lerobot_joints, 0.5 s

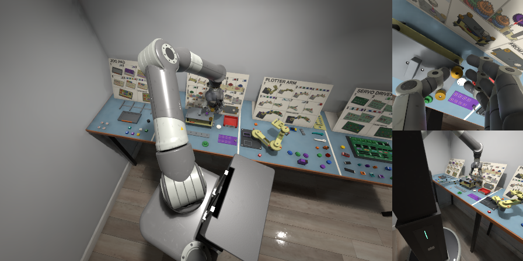R joints 45 54 -47 95 31 60 10, 172 -580 116, -2 -2 -100, -73 -69 3, 30, tips 0 -27 176, 30 25 178, 0 26 178, -30 25 178. Torso joints 865. Base. Head -64 56. Camera -29 92 873, 25 -50 -83, -90 -44 0
{"j1.pos": 45.4, "j2.pos": 54.0, "j3.pos": -47.3, "j4.pos": 94.9, "j5.pos": 30.9, "j6.pos": 60.4, "j7.pos": 9.6, "grip.pos": 20, "thumb_x.pos": 0.0, "thumb_y.pos": -27.3, "thumb_z.pos": 175.5, "index_x.pos": 30.3, "index_y.pos": 25.2, "index_z.pos": 178.1, "middle_x.pos": 0.0, "middle_y.pos": 25.8, "middle_z.pos": 177.9, "ring_x.pos": -30.3, "ring_y.pos": 25.1, "ring_z.pos": 178.1, "t1.pos": 865.5, "forward.pos": 0.0, "left.pos": 0.0, "turn_left.pos": 0.0, "pan.pos": -64.0, "tilt.pos": 55.9}

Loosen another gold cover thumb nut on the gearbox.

{"j1.pos": 38.8, "j2.pos": 63.1, "j3.pos": -60.1, "j4.pos": 92.7, "j5.pos": 38.4, "j6.pos": 72.8, "j7.pos": 58.2, "grip.pos": 15, "thumb_x.pos": 0.0, "thumb_y.pos": -23.8, "thumb_z.pos": 175.5, "index_x.pos": 30.3, "index_y.pos": 20.7, "index_z.pos": 178.1, "middle_x.pos": 0.0, "middle_y.pos": 21.2, "middle_z.pos": 177.9, "ring_x.pos": -30.3, "ring_y.pos": 20.5, "ring_z.pos": 178.1, "t1.pos": 865.6, "forward.pos": 0.1, "left.pos": -0.1, "turn_left.pos": 0.0, "pan.pos": -64.0, "tilt.pos": 55.9}
